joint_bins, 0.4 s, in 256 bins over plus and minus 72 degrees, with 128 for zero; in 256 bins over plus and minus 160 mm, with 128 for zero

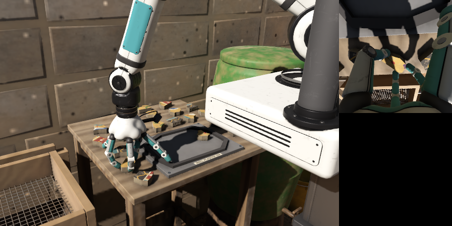R joints -37 44 116 0 20 -85, 419 274 24, 0 0 -100, -54 84 0, 52, tips 0 -33 147, 112 -36 129, 21 28 146, -20 28 147, -108 -36 133. Torso joints 790. Base. Camera -282 618 488, 76 -53 -37, -57 -82 1

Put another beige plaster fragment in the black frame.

128 128 128 128 128 128 56 128 127 128 124 129 131 130 130 128 126 130 127 130 129 130 128 128 128 128
